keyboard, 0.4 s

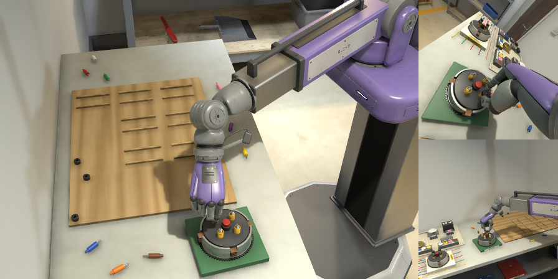R 16 899 747, 1 100 1, 0 1 -100, 0, tips 14 33 121, 16 60 122, 7 35 84, -8 31 75, -18 32 67. Base. Camera 1847, 0 67 74, 100 0 0

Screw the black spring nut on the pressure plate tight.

> e47 thumb 0 3 -1 index 0 -4 -1 middle 0 -2 -6 ring 0 -1 -5 little 1 -2 -6
